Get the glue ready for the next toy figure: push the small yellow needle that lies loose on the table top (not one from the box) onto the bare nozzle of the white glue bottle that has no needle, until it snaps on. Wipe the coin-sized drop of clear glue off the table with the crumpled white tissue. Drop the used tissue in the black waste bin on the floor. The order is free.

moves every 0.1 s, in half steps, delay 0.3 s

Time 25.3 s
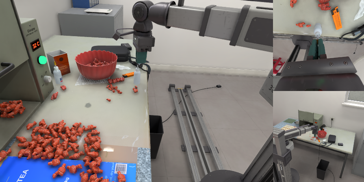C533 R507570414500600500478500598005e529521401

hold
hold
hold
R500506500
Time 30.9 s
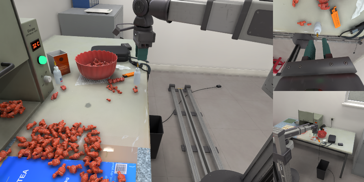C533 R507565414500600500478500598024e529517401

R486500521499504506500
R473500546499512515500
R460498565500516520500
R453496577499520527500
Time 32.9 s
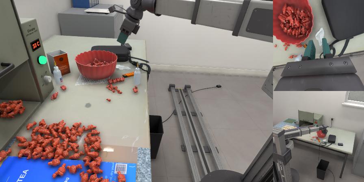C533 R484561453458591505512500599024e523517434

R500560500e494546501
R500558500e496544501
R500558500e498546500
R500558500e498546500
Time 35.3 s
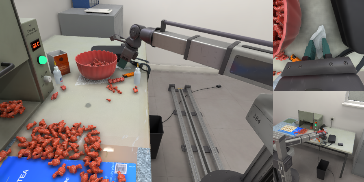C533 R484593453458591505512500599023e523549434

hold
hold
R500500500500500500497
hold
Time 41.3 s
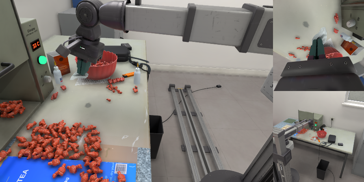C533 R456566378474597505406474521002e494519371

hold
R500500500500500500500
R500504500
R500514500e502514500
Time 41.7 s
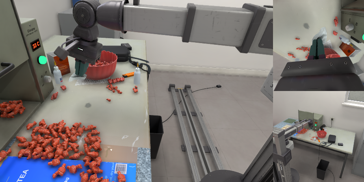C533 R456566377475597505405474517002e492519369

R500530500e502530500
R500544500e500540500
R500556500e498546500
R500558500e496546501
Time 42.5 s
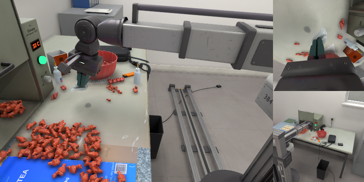C533 R456578377476597505405475518002e492529369

R500556500e500544500
R500552500e502546500
R500542500e504542499
R500524500e504524499
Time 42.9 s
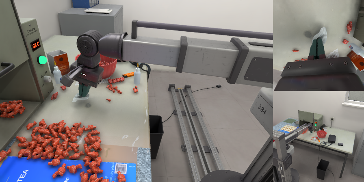C533 R456588377476597504405475518002e492539369

hold
hold
hold
R498500488
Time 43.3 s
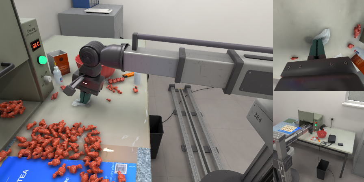C533 R456594377475597505405474518002e492548369

R496500478
R496500470
R496500468
R496500468
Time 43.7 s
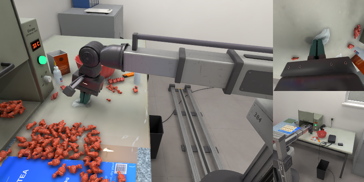C533 R456594375475597505405474518002e493547368

R496500472
R500500492
R505500513
R507500525
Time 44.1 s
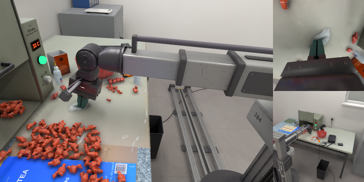C533 R455594370475597505405474518002e492547363

R508500529
R506500529
R506500527
R503500505
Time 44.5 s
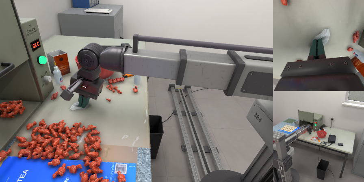C533 R456594372474597504405474518002e493547364

R499500486
R497500474
R496500468
R496500468
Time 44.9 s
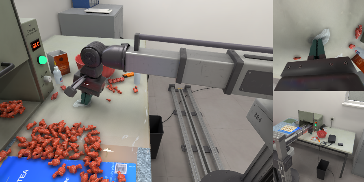C533 R457594375474597505405474518002e494547368

R497500474
R500500492
R504500511
R507500525
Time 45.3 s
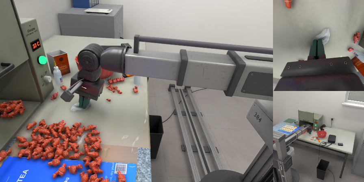C533 R457594369475597505405474518002e494547363

R508500529
R508500529
R507500525
R504500507
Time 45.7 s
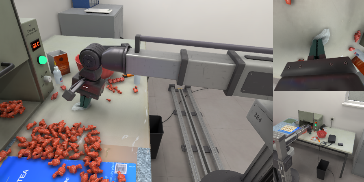C533 R458594372474597504405474518002e494547364

R499500486
R497500474
R496500468
R496500468
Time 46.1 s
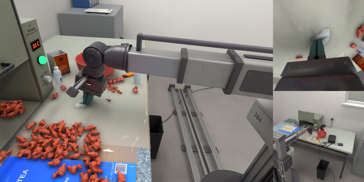C533 R459594375474597505405474518002e496547368

R496500472
R500500492
R505500513
R507500525
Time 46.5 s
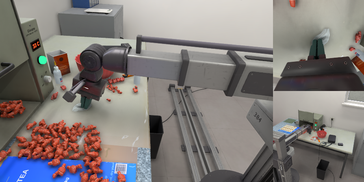C533 R458594369475597505405474518002e495547363

R506500529
R506500529
R507500525
R504500507
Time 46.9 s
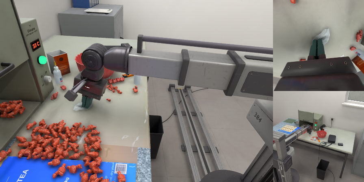C533 R459594371474597504405474518002e496547364

R500500488
R497500474
R496500468
R496500468
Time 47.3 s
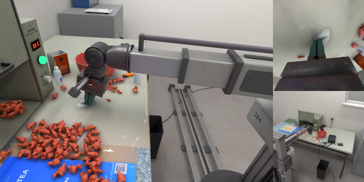C533 R460594375474597505405474518002e497547367

R496500472
R500500492
R504500511
R507500525
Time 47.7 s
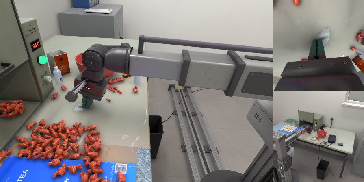C533 R460594369475597505405474518002e497547363

R508500529
R508500529
R506500527
R504500518
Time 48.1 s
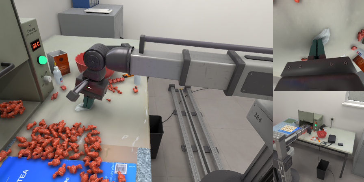C533 R461594371474597504405474518002e497547364

hold
R501500504
hold
hold
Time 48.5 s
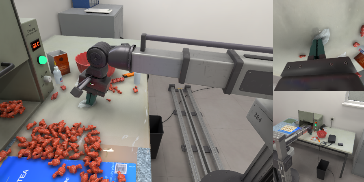C533 R462594375474597504405474518002e498547368

R498500492
R498500480
R496500470
R496500468
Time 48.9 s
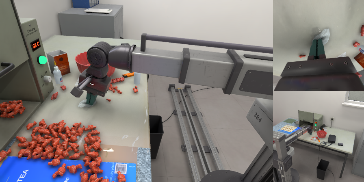C533 R462594375474597505405474518002e499547368

R496500468
R496500472
R500500492
R504500511
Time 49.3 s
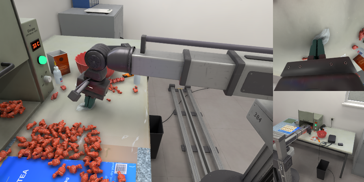C533 R461594370475597505405474518002e498547364

R507500525
R508500529
R506500529
R505500525
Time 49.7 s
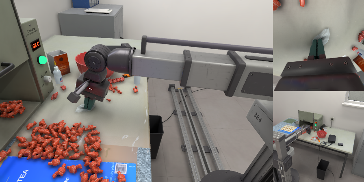C533 R462594369474597505405474518002e498547362

R504500507
R500500488
R497500474
R496500468
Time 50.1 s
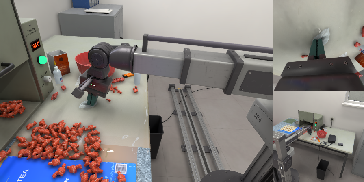C533 R463594374474597504405474518002e500547367

R496500468
R496500472
R500500492
R505500513
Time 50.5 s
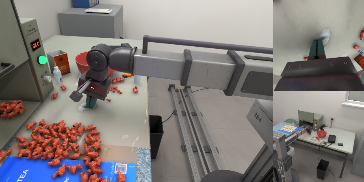C533 R463594370475597505405474518002e500547363

R507500525
R508500529
R508500529
R508500529500500502500
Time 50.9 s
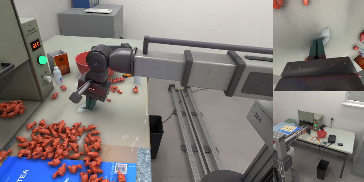C533 R463594369474597505405474518002e500547362

R502494518505500513500
R498486509507500525500
R498480502508500531500
R504478499506500531500
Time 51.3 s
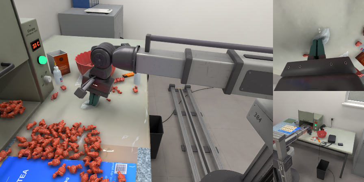C533 R464594375473596505406473518002e502547367

R518484496504500520500
R531492494502500508500
R529498494
R524500495
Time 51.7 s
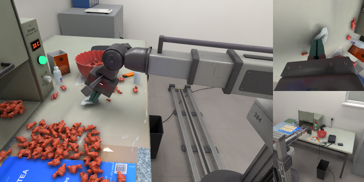C533 R465591375454588509413453516002e510547365

R514500497
hold
hold
hold
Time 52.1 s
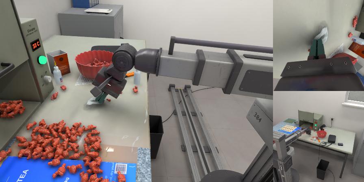C533 R470590374452587510414452516002e518547364

R489506498498500492500
R479512496495500485500
R470516494494500479500
R470516492493500475500
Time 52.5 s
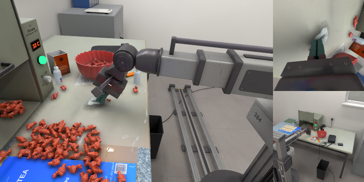C533 R471590374453588509414452516002e518547364

R470514494495500475500
R474512493496500480500
R485506487496500489500
R492502481
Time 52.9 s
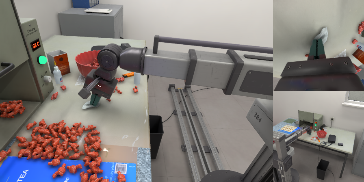C533 R465593372468594506407467518002e507547365

R492502479
R494500479
R493500477
R494500479
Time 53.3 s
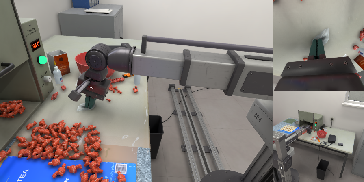C533 R462594370475597504405474518002e499547364

R495500495
R498500511
R500500520
R501500524
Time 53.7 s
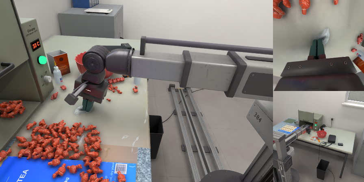C533 R461594366475597504405474518002e498547360

R501500526
R501500522
R498500509
R496500493
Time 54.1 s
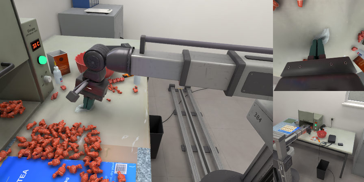C533 R461594369474597503405474518002e498547363

R494500481
R493500477
R491500477
R492500479
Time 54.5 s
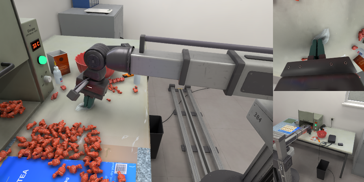C533 R460594370475597504405474518002e497547364

R495500495
R500500510
R500500520
R501500524
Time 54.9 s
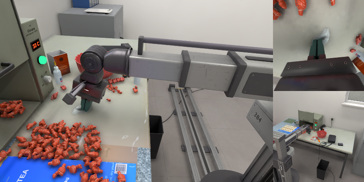C533 R459594366475597504405474518002e496547360

R501500526
R501500522
R498500509
R496500493
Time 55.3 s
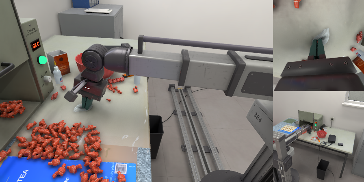C533 R459594369474597503405474518002e496547363

R494500483
R493500477
R491500475
R492500479
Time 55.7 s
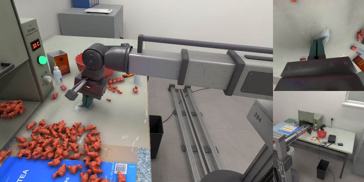C533 R459594370475597504405474518002e496547364

R495500495
R500500510
R500500520
R501500524
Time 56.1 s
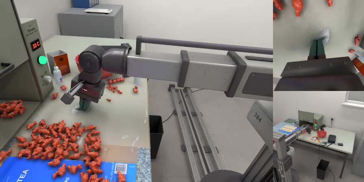C533 R458594366475597504405474518002e495547361

R501500526
R501500522
R498500509
R496500493
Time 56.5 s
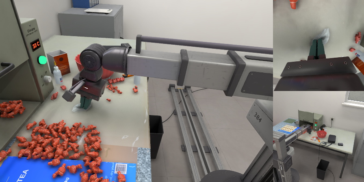C533 R458594370474597503405474518002e495547363

R494500483
R493500477
R491500475
R491500477
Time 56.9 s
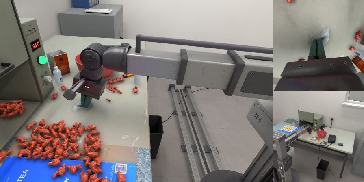C533 R458594371475597504405474518002e495547364

R495500487
R499500494
hold
hold
